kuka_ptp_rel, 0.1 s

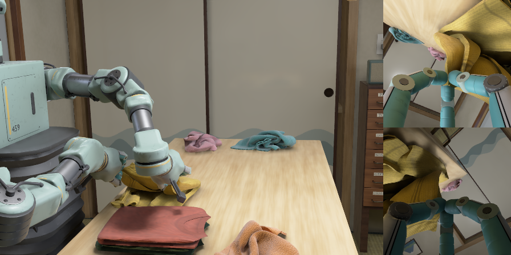R joints 57 38 -78 132 -124 41 146, 337 71 918, 0 90 -43, -36 40 85, 0, tips 0 -10 144, 5 2 142, -6 3 143. L joints 95 -23 -136 52 -150 159 -124, 505 59 918, -1 90 -43, -47 -38 -80, 2, tips 0 10 143, 8 -3 142, -8 -4 142. Torso joints 321. Base. Camera 796 -1118 1290, -20 96 -20, 98 19 -3

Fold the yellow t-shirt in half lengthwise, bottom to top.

R: PTP_REL {A1 -0.10, A2 -0.05, A3 0.02, A4 0.12, A5 -0.31, A6 0.11, A7 0.20}
R: GRIP(10.7)
L: PTP_REL {A1 0.02, A2 -0.01, A3 -0.02, A4 0.02, A5 0.07, A6 -0.04, A7 0.05}
L: GRIP(4.4)
